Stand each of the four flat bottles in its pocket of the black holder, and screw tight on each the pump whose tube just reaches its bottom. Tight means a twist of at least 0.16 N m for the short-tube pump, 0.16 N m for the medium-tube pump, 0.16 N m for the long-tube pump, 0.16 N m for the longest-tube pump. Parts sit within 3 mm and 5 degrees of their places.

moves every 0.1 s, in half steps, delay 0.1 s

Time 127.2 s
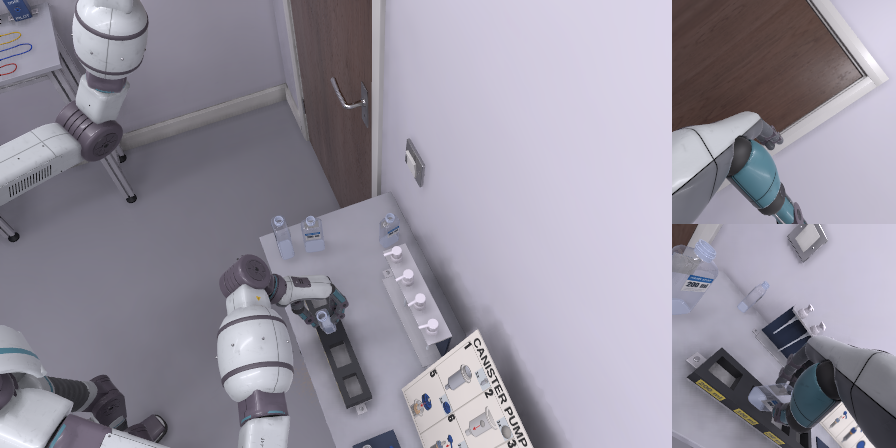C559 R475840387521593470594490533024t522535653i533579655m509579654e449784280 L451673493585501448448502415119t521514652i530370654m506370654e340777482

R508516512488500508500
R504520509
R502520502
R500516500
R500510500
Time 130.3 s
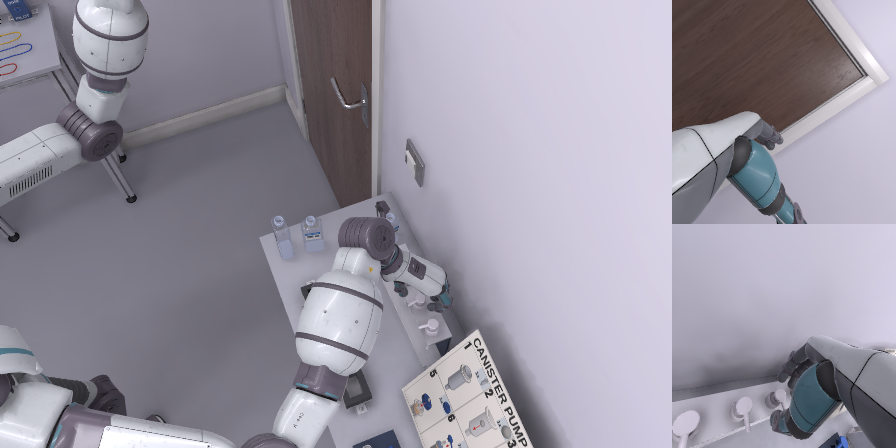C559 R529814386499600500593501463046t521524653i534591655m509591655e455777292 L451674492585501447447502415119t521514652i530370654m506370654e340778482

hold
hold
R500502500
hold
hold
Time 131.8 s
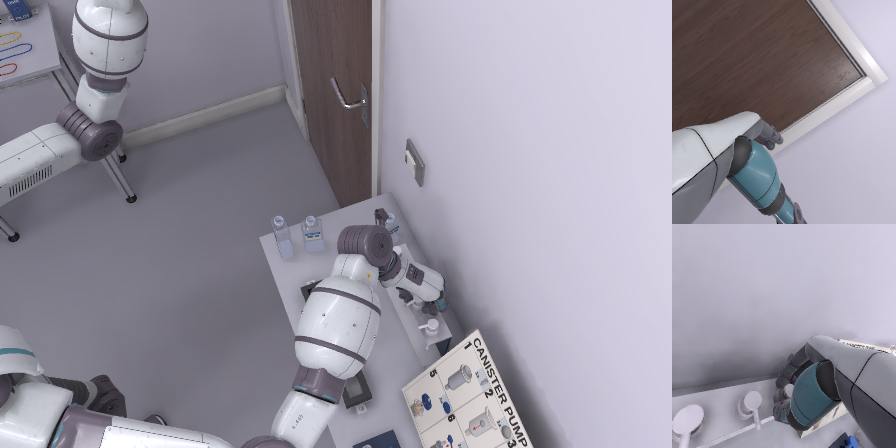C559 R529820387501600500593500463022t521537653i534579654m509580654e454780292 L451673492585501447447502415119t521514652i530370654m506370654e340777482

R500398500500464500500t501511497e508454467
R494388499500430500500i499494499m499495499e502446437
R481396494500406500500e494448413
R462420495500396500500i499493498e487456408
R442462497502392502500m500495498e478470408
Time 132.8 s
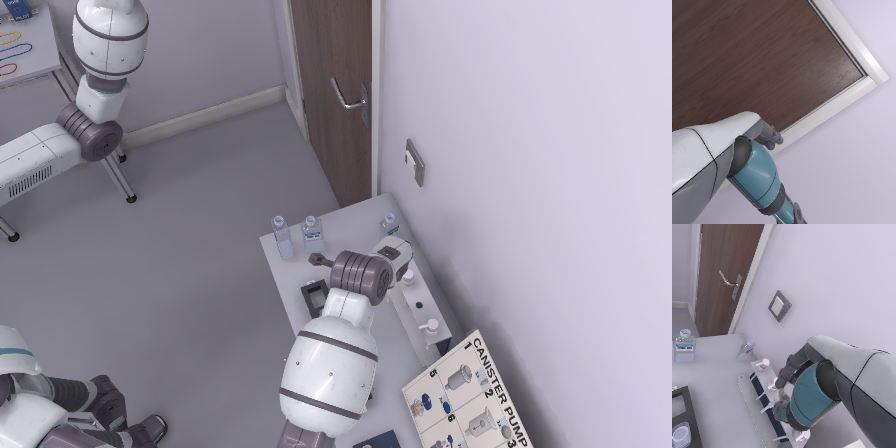C559 R509793387502600499553500585019t522538653i534577655m509578654e450762263 L451673492585501447447502415119t521514652i530370654m506370654e340777482

R428520503501402504500
R422520504501396504500
R414524504499394504500
R405528507497394504500
R413534506497408504500
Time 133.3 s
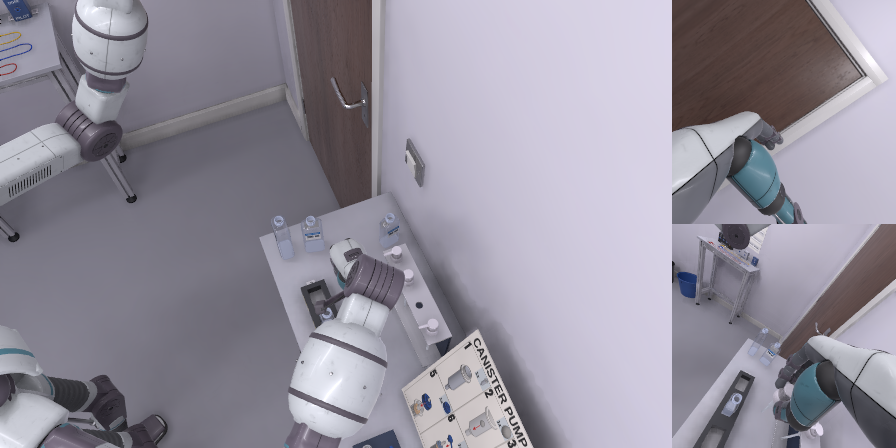C559 R489797388503600501466500594019t522538653i534577655m509578654e451766267 L451673492585501447447502415119t521514652i530370654m506370654e340777481

R444544504497440504500
R473542501497470504500e504514521
hold
R498506500
R500500500
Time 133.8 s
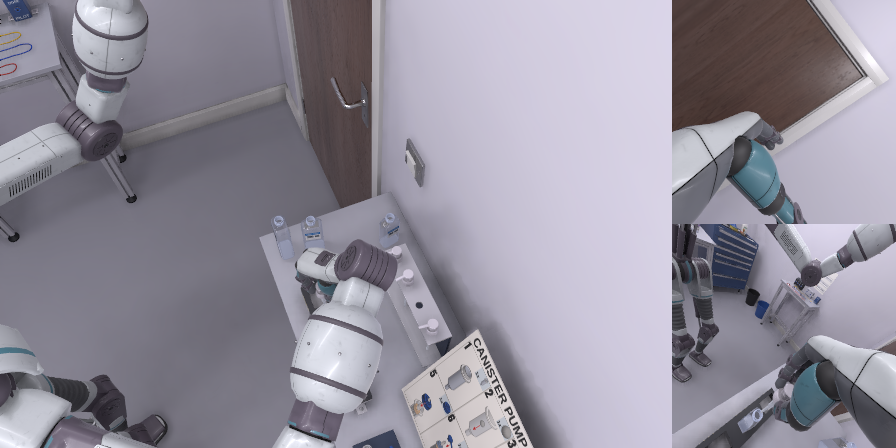C559 R476806389501600500426501568019t522538653i534577655m509578654e453771275 L451674492585501447447502415119t521514652i530370654m506370654e340777482

hold
hold
hold
R502508500500492502500
R504518499498482502500
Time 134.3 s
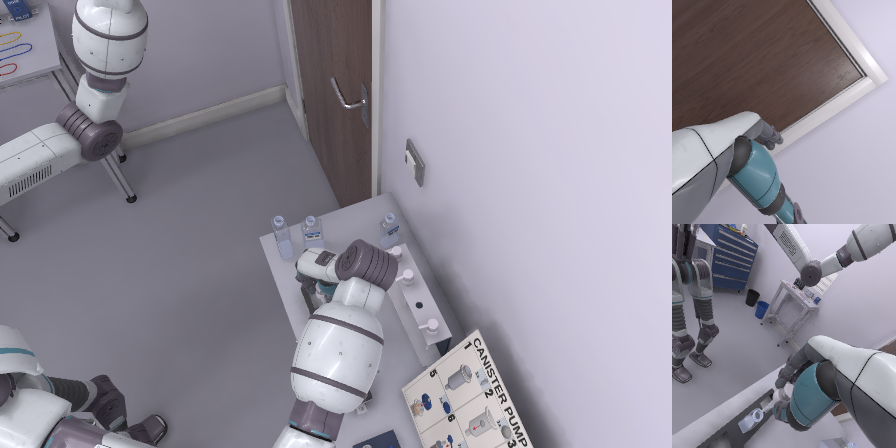C559 R476806389501600500426501568019t522538653i534577655m509578654e453771276 L451673492585501447447502415119t521514652i530370654m506370654e340777482

R502530500498472502500
R502542500498462500500
R500562500500442500500
R500578500500422500500
R500588502498412500500e511516581
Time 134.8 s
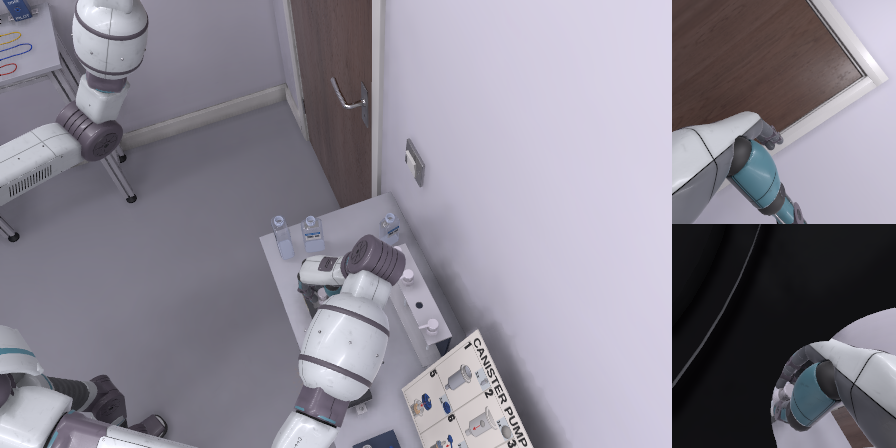C559 R477816388500600500409500542019t522538653i534577655m509578654e454776285 L451673492585501447447502415119t521514652i530370654m506370654e340777482

R499584504498416500500e517486570
R500558502498448500500e514474543
R500530498e507480516
R499510496498502498500
R499506496498514498500
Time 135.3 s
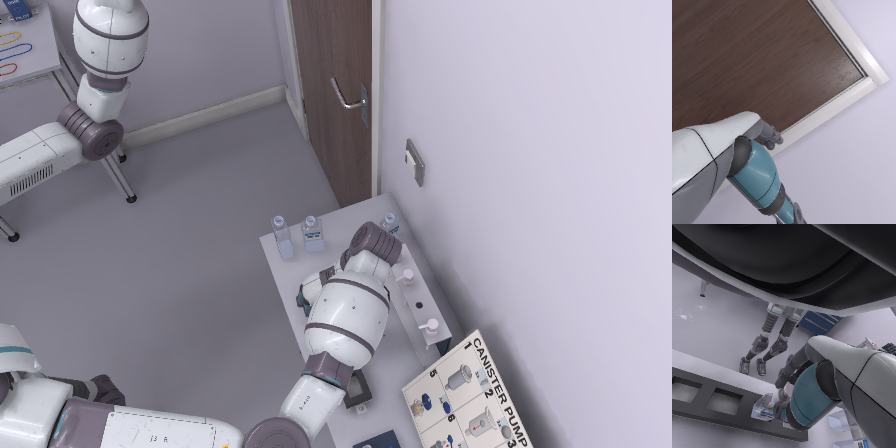C559 R477833389500600500401500488019t522538653i534577655m509578654e456775298 L451673493585500447447502415119t521514652i530370654m506370654e340777482

R500504500500538500500
R500504502500562500500
R500504500500588500500
R500502498500606500500
R499502496502614500500
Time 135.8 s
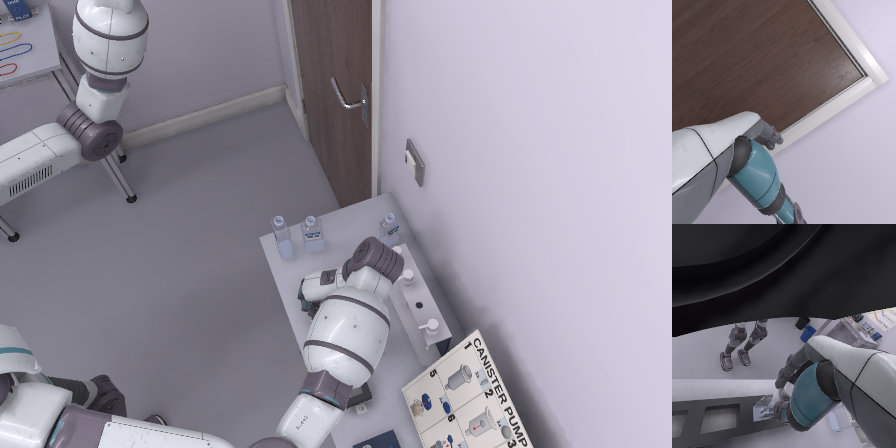C559 R477833389501600498405502530018t521538653i534577654m509578654e455776288 L451674493585501447447502415119t521514652i530370654m506370654e340777482

R498502498504614501500
R500502500504602501500
R500502502504590501500
R498502502504582499500e478468431
R498502500502574498500
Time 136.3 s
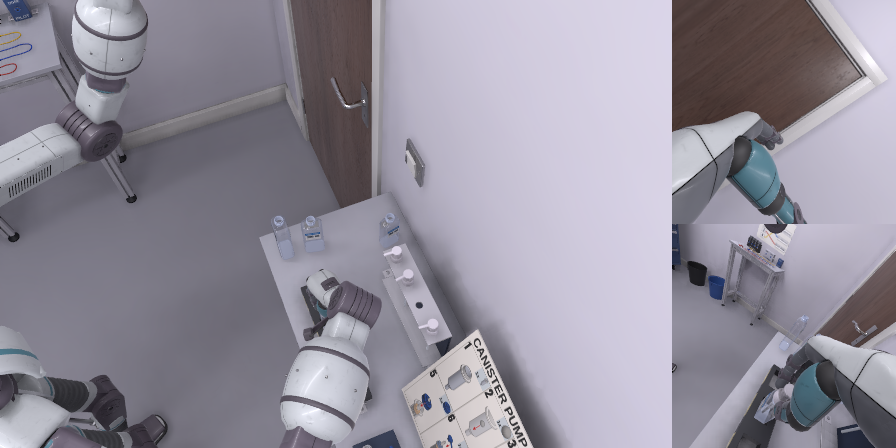C559 R477833389499600497469502595018t521538653i534576654m509578654e448772263 L451673492585501447447502415119t521514652i530370654m506370654e340777482

R498502500502568498500
R498502500502566498500e489478470
R498502500502568498500
R500502500502568500500
R500502500500568500500
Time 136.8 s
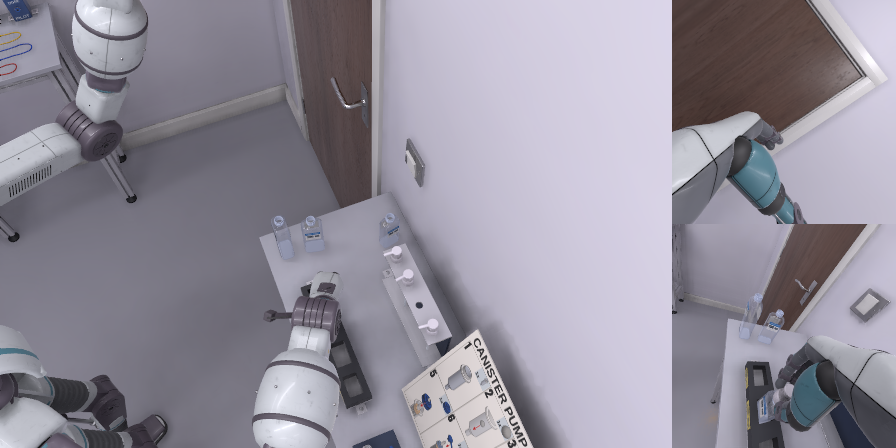C559 R477833389499600499531501595018t521538653i534576654m509578654e445766254 L451673492585501447447503415119t521514652i530370654m506370654e340777482

R500502500500570498500
R500502502500578498500
R500502500500586498500
R500502500498596498500e516550566
R502502500496608497500
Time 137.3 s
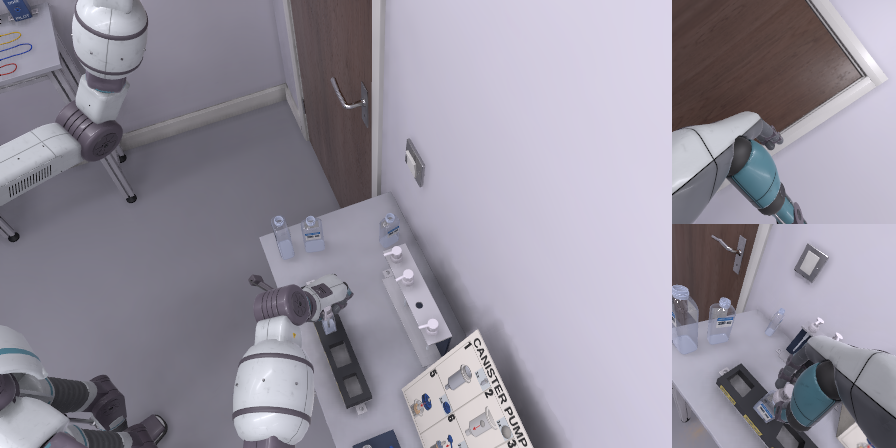C559 R477833389498600501584501554018t521538653i534576654m509578654e445773258 L451673492585501447447502415119t521514652i530370654m506370654e340777482

R502502502496614499500
R502502502496614499500e512570622
R500502500494592497500
R498502500494562497500e509520573
R498504500496542499500e524474547
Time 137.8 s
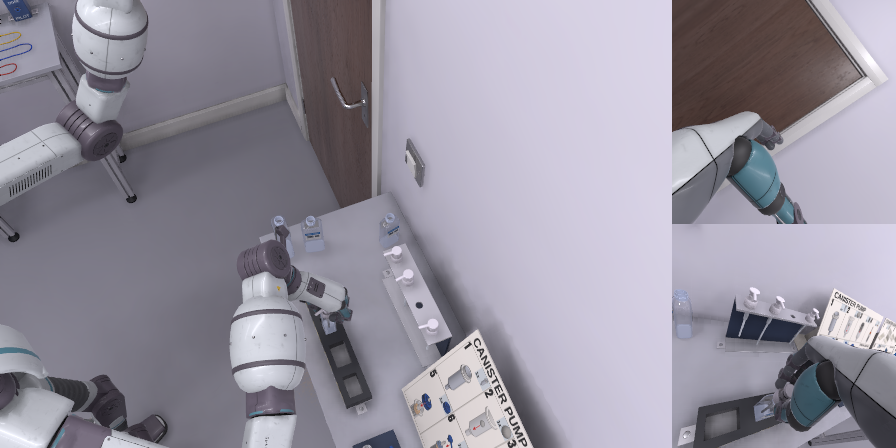C559 R477833389499600503593502464018t521538653i534576654m509578654e448788282 L451673492585500447447502415119t521514652i530370654m506370654e340777482

R500502500496536499500e538432538
R502502498498534502500e540418536
R502502500498534502500e532424535
R500504498498536502500e526434537
R500502498498540502500e521440539
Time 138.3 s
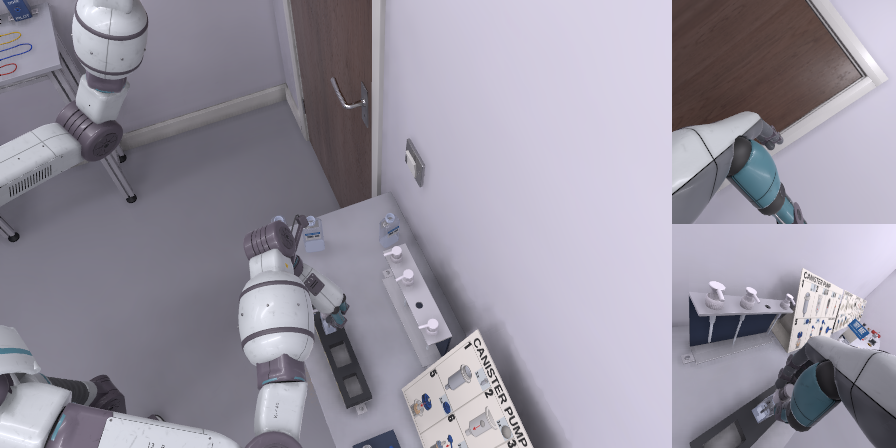C559 R477834389501600502575501434018t521538653i534576654m509577654e456774293 L451674492585501448448502415119t521514652i530370654m506370654e340778482

R500502498500538502500e518450536
R500502500500524502500
hold
hold
hold
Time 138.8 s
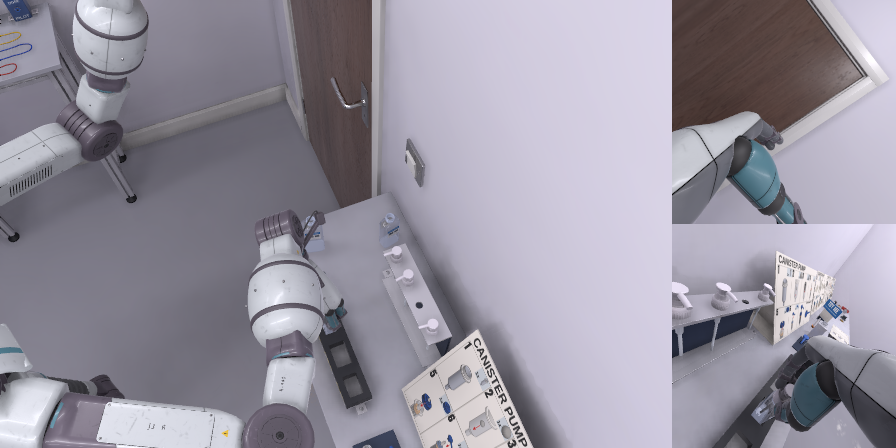C559 R477834389500600501556501417018t521538653i534576654m509577654e460764299 L451674492585501447447502415119t521514652i530370654m506370654e340778482

R500504500t502508498i499497499m500498499e502490502
R498506500t500502500i500499500m500499500e504484503
R496508501498498500500t500499500i500501500m500501500e503486505
R494510501498494502500e503488505
R496508501500486502500t500499500i500501500m500501500e504476501
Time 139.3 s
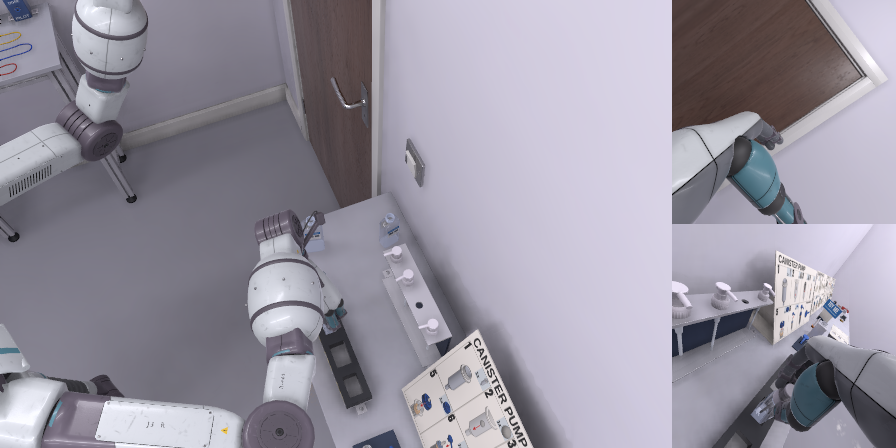C559 R476834388501600501556500417020t521537653i534577655m509578654e460761300 L451673492585501447447502415119t521514652i530370654m506370654e340777482

R498504500500476500500i500501500m500501500e504464491
R500498498500460500500t500497500i500503500m500504500
R498498498500446500500t501492500i500509500m500507500
R498502498502440500500t501489500i500511500m500510500e497480451
R500500500502436500500t501488500i500512500m500511500
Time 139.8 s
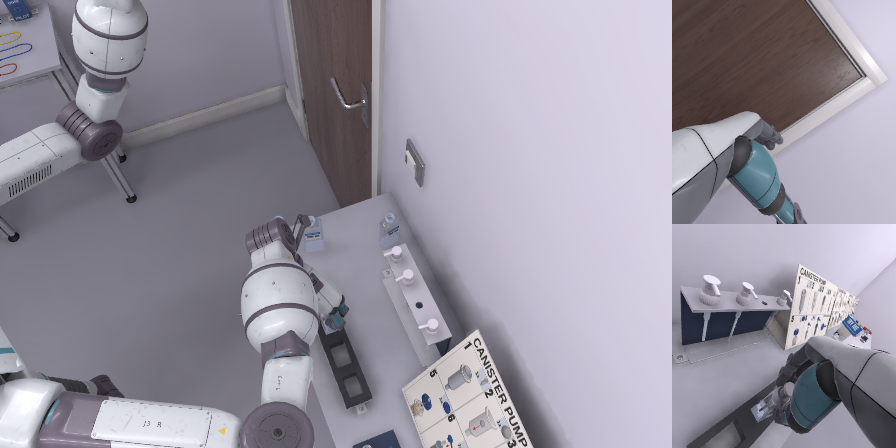C559 R476835388500600500577500437029t521533653i534582655m509582654e461755296 L451673492585501447447502415119t521514652i530370654m506370654e340777482

R502498498502418500500t500489500i500511500m500512500
R502498498502398500500t500494500
R501498496504390501500t500497500
R499498496504390501500
R500498498504398501500e465480404
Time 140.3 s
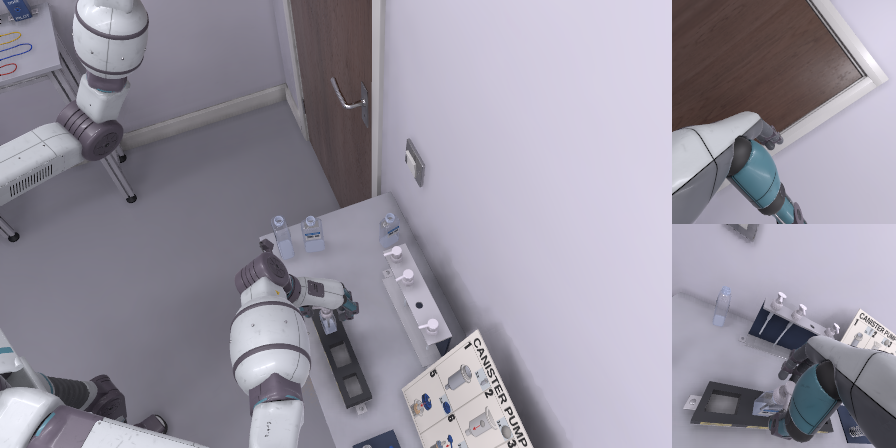C559 R476835388500600498599500511057t521519653i534597655m509597654e457750275 L451673492585501447447502415119t521514652i530370654m506370654e340777482

R504498501506408501500
R504498503506418503500
R504500501504430503500
R504498501504438503500e492484480
R502498500504442503500
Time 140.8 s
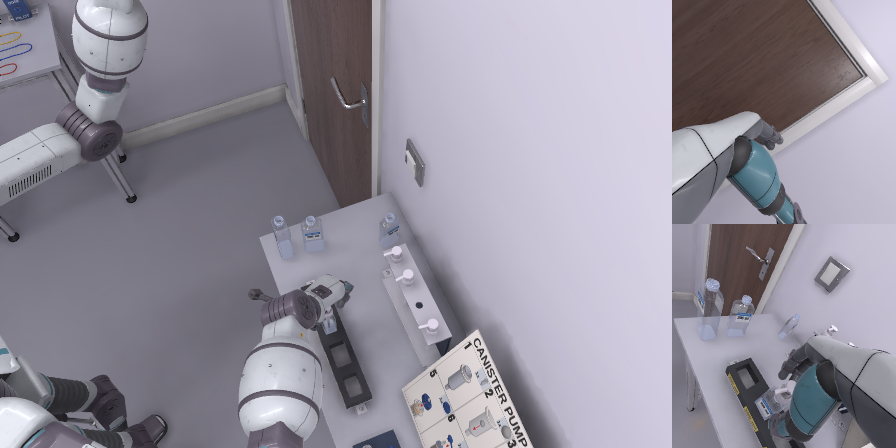C559 R476835388500600498561501579058t521519653i534597655m509598654e450746258 L451674492585501447447502415119t521514652i530370654m506370654e340777482

R504496503504444501500
R504498503502446500500
R504500503502448502500
R502500502502448502500e509496518
R502500502502448502500
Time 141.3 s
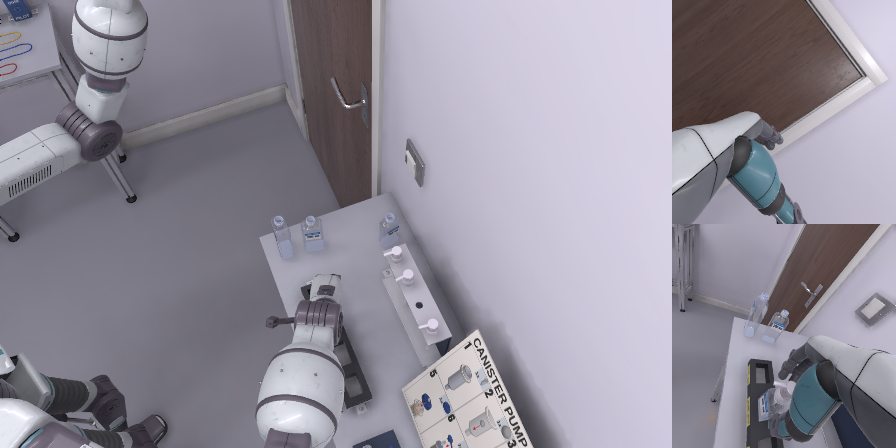C559 R477835388501600499514500599058t521519653i534597655m509598654e451743258 L451673492585501447447502415119t521514652i530370654m506370654e340777482

R504498503500442502500e515504531
R502498502500438502500
R501498504502436502500
R501500504502424502500e522518559
R501500504500410502500
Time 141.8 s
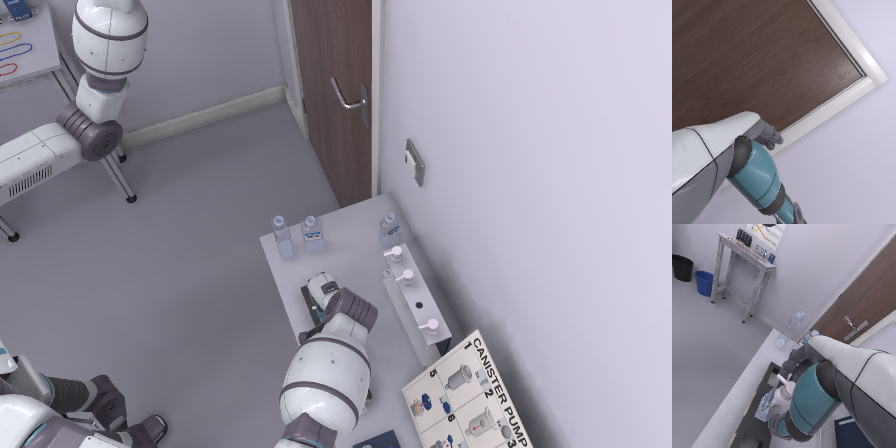C559 R477835388500600500462500593058t521519653i534597655m509598654e454745266 L451673492585501447447502415119t521514652i530370654m506370654e340777482

R501500506500398502500e530514599
R499502506498392502500
R499500506498390500500e525506617
R497498506498388500500
R497498504498388500500e512496610
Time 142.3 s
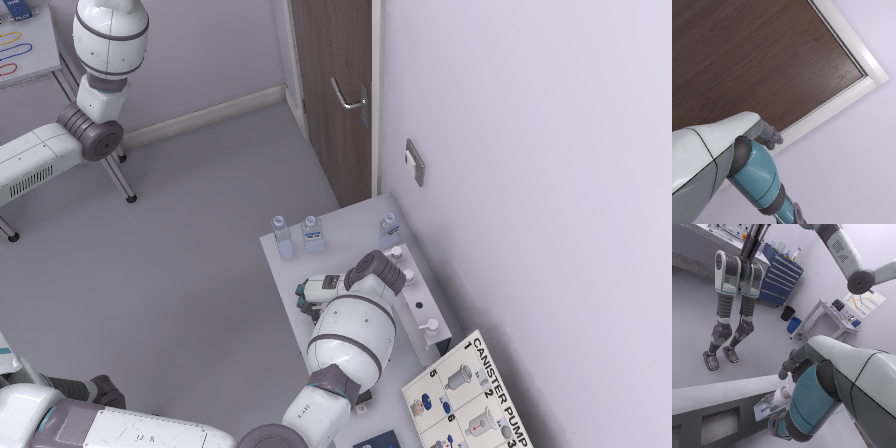C559 R477835389500600502404500527058t521519653i534597655m509598654e461749290 L451674492585501448448502415119t521514652i530370654m506370654e340778482

R496502501496388499500
R498498502496398499500e505488580
R498500502496416499500
R498500502496442497500
R500500502496464497500
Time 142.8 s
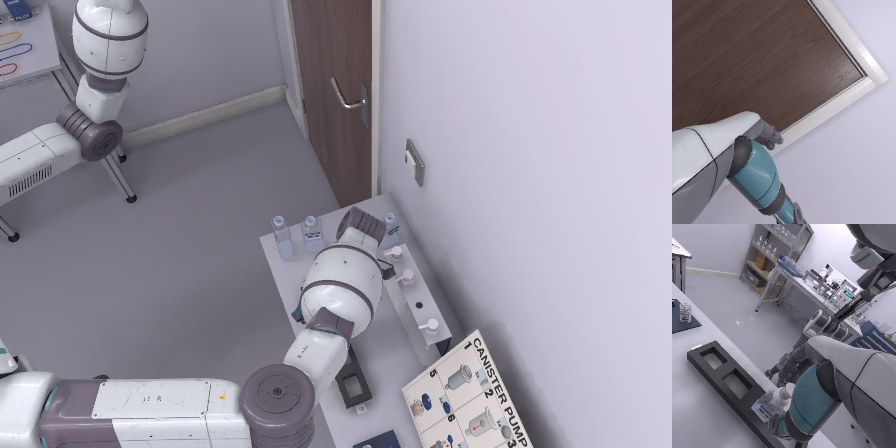C559 R477835389499600502421500439058t521519653i534597655m509598654e462747310 L451674492585501447447502415119t521514652i530370654m506370654e340778482

R498498500498480500500
R498500500498492500500
hold
hold
hold
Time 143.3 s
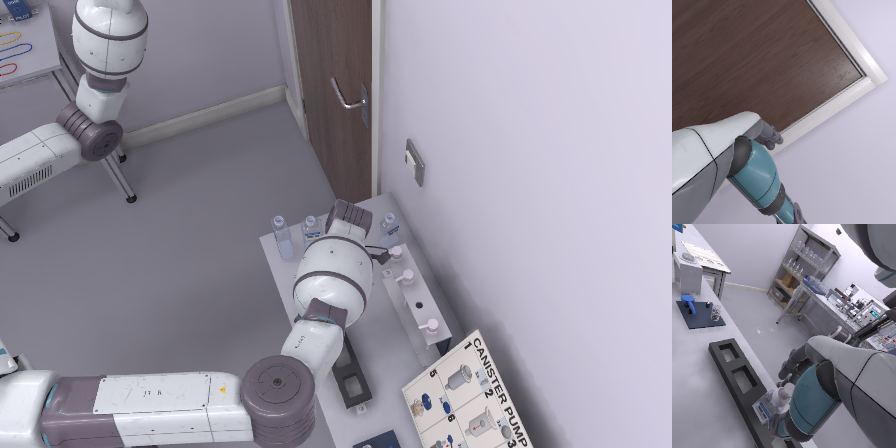C559 R476835389500600500433500425058t521519653i534597655m509598654e462747313 L451673492585501447447502415119t521514652i530370654m506370654e340777482

R500502502t500504500i499496500m500497500
Rt500508500i499493500m500493500
R498502502t500511500i500490500m500490500
Rt500511500i500489500m500489500
Rt500510500i500489500m500489500
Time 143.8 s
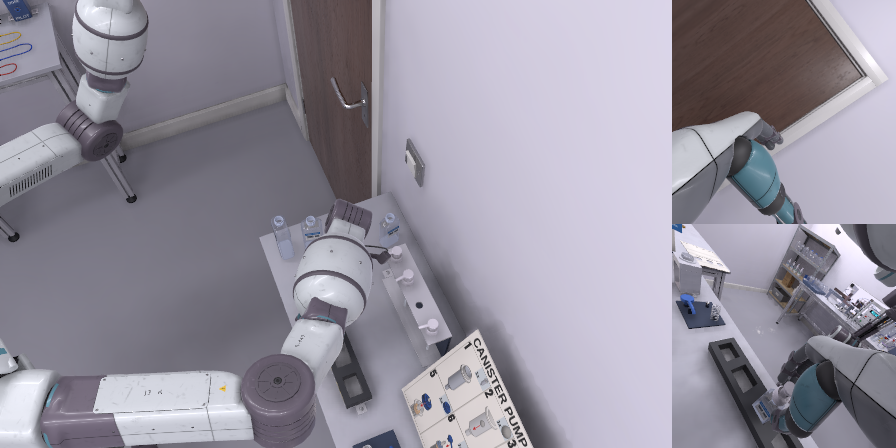C559 R476835390500600500433500426041t522528653i534589655m509589654e462747314 L451673492585501447447502415119t521514652i530370654m506370654e340777482

Rt500509500i500489500m500489500
Rt500508500i500495500m500495500
Rt500497500m500495500
R502500500500506500500t500504498i499496498m500498499
R502500500500518500500t502517495i498489497m500493497e501498496
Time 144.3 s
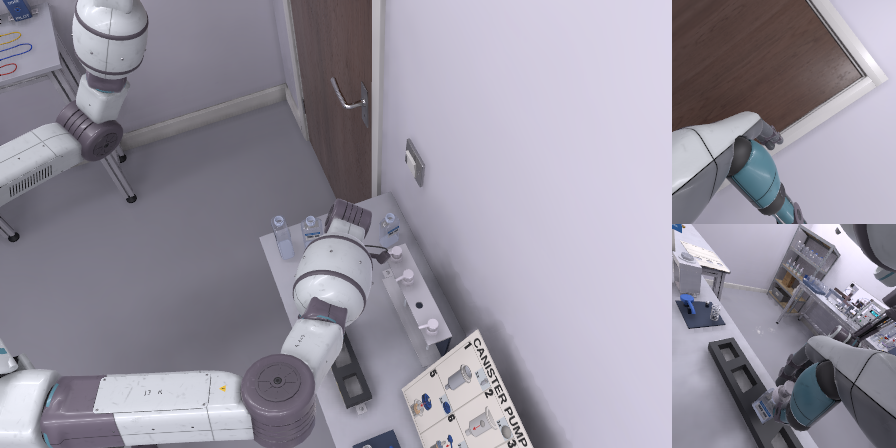C559 R476835390500600500433500426023t521535653i534579655m509577654e462747314 L451673492585501447447502415119t521514652i530370654m506370654e340777482

R502500500500542500500t503530490i498485495m499489494
R500500498500566500500t504530489i498484495m499489495
R502502498500588500500i498482494m499488495e498510447
R502500498500604500500t506526491m500489496
R502500498502612500500t506524492m500490496e491504407
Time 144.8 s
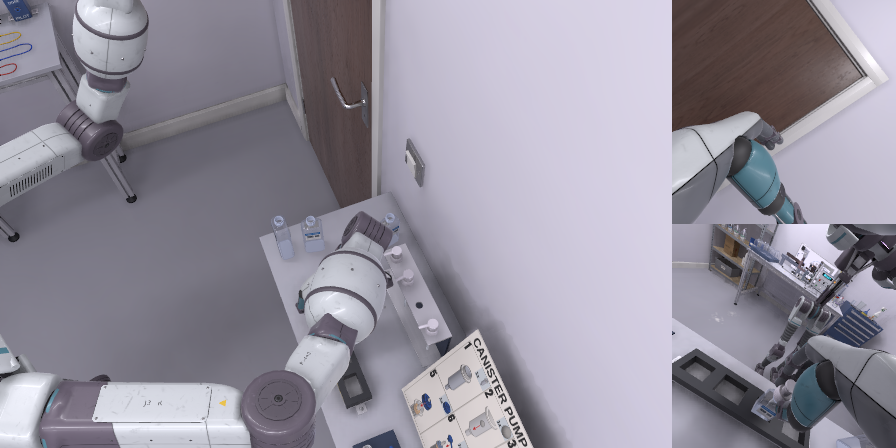C559 R477835390501600499404501472015t519540652i535578655m508574652e462748307 L451673492585501447447502415119t521514652i530370654m506370654e340777482

R501500496502614500500t506522493i496484495m500492497
R501498496502614500500t506520494i496487496m500494498e481494383
R499500496502614500500t506517495i497488496m500495498
R501500496504608499500t505516496i498488497e472486387
R499500496504600499500t505515496m500496499
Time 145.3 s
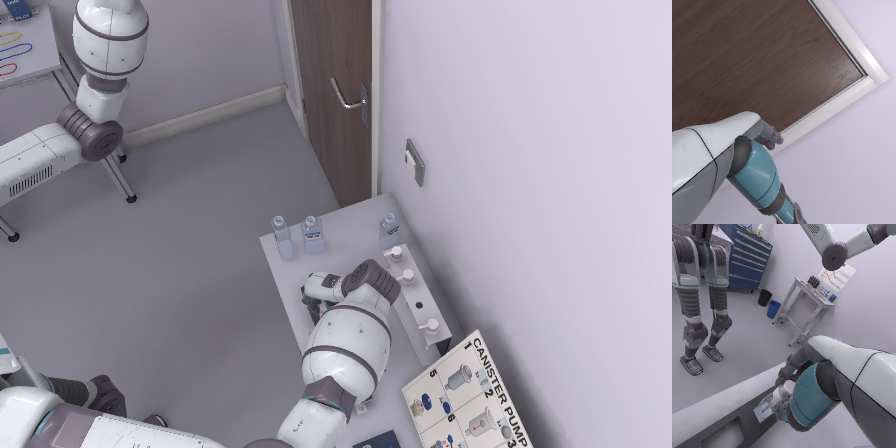C559 R477836389500600497427502568017t520539652i534578655m509574653e459748282 L451674492585501447447502415119t521514652i530370654m506370654e340778482

R496498497504586499500t505514496m500497499
R496500497504570499500i497489497e478482441
R498500498502560498500t505513497i497490497m500498499
R498500498502558498500t504512497
R498502500502556498500t504511497i498490497
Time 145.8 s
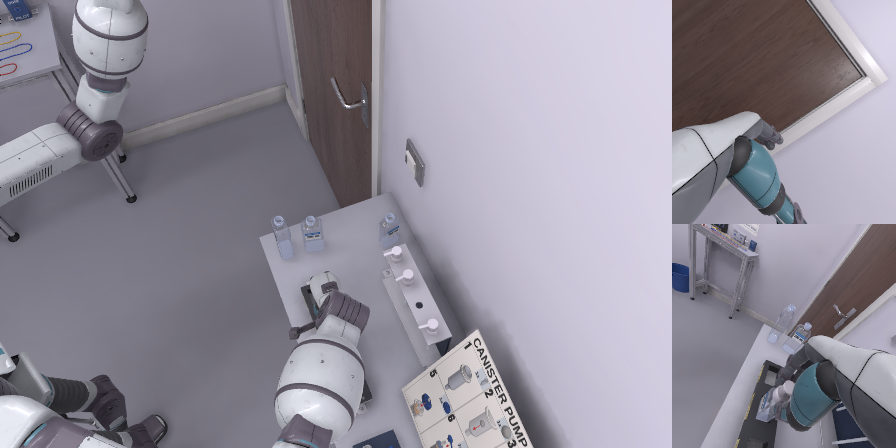C559 R477835389500600499488501599017t521538653i534578655m509574653e453743264 L451673492585501447447502415119t521514652i530370654m506370654e340777482

R496500497500554498500m500499500
R496500497500552498500t504512497
R496502499500552498500
R498502500500552498500
R498502500498556498500
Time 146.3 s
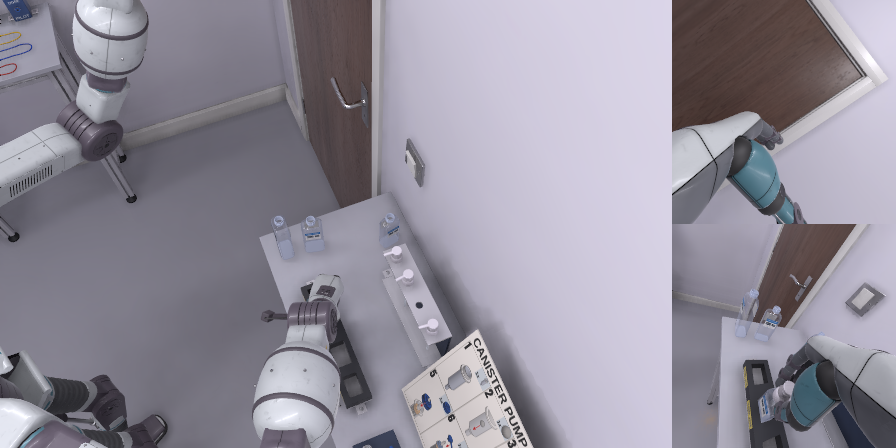C559 R477835388499600500536500593018t521538653i534578655m509574653e451741258 L451673492585501447447502415119t521514652i530370654m506370654e340777482

R498502500498560498500
R498502500498562498500
R498500500498570498500
R498500500498580498500e519512548
R496502501498590498500
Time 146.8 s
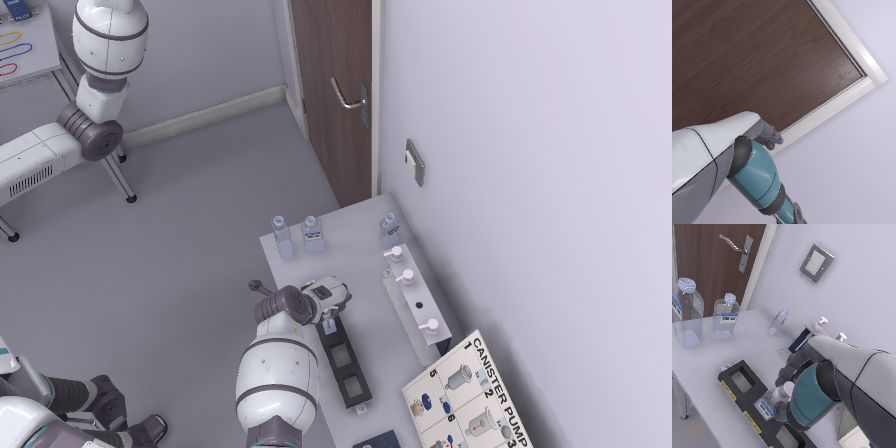C559 R477836388499600500581501558018t521538653i534578655m509574653e452746261 L451673492585501447447502415119t521514652i530370654m506370654e340777482

R496502501498600498500e532518591
R495504503496608499500
R497500504494614499500e532526622
R495502505494608499500
R495500503494584499500e515522592
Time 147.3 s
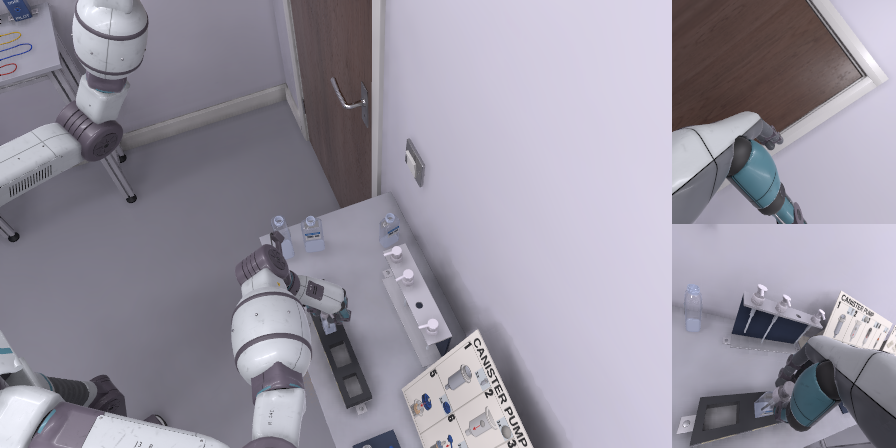C559 R476836388500600502595501467018t521538653i534578655m509574653e459751283 L451673492585501447447502415119t521514652i530370654m506370654e340777482

R496500501494556499500
R498500502496528499500
hold
R498500500498502502500
hold
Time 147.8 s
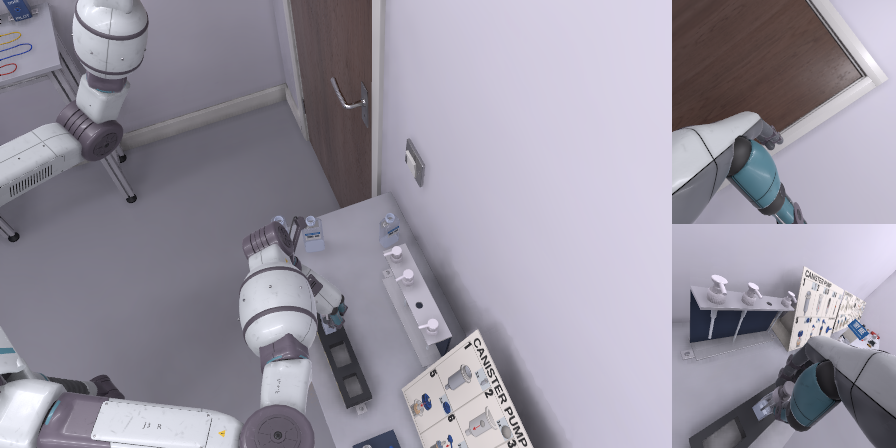C559 R476836389501600501578500437018t522538653i534578655m509574653e461755296 L451673492585501447447502415119t521514652i530370654m506370654e340777482

hold
Rt503508498i499493498m500499500
Rt501502500i500498500m500499500
R500498500500498500500t500499500i500501500m500501500
R500500500500496500500
R500500500500488500500t500499500i499501500m500502500
